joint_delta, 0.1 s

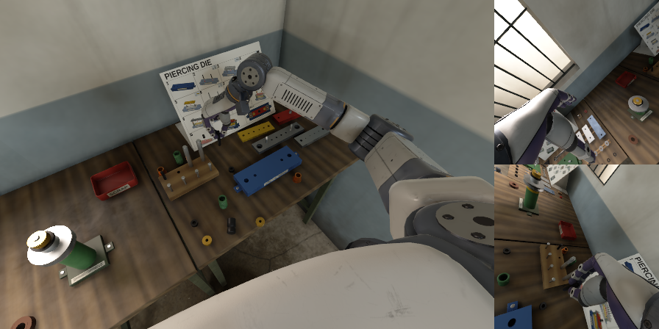R joints 54 40 -49 95 75 -71 -19, 578 -140 1048, 0 0 -100, 49 87 0, 2, tips 15 37 124, 23 53 125, 7 53 126, -10 42 58, -22 41 53. L joints -1 87 58 103 92 -110 11, 358 514 1380, 0 0 -100, -100 0 0, 96, tips 15 12 123, 21 -106 124, 4 -106 125, -13 -107 122, -28 -104 102. Torso joints 810. Base. Head -24 53. Camera 118 -30 1513, 55 -24 -80, -41 -91 0

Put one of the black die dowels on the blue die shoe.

R468582538525558497446498t499505498i500498499m499496498r500500500l500500500 L500500500500500500500500 B500500500
